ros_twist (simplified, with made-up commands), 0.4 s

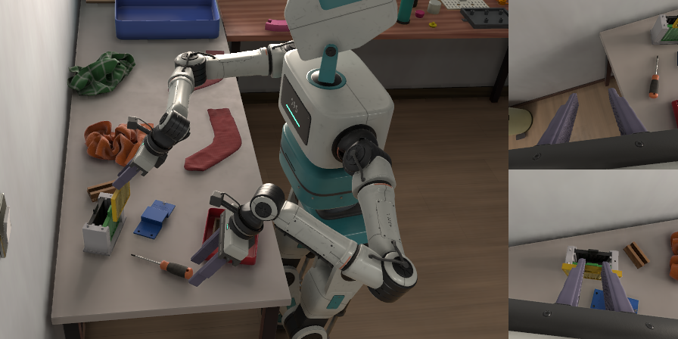R 596 -62 228, 51 -27 -81, -47 -88 0, 29. L 483 335 276, 52 -16 -84, -30 -95 0, 54. Base. Camera 732 1296 1403, -27 -72 -64, -95 30 7

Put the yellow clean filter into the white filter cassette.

right_twist: {linear: {x: 0.079, y: -0.043, z: -0.003}, angular: {x: 0.00, y: 0.00, z: 0.06}}
right_gripper: {position: 0.019}
left_twist: {linear: {x: 0.000, y: 0.000, z: 0.000}, angular: {x: 0.00, y: 0.00, z: 0.00}}
left_gripper: {position: 0.054}
cmd_vel: {linear: {x: 0.000, y: 0.000}, angular: {z: 0.000}}
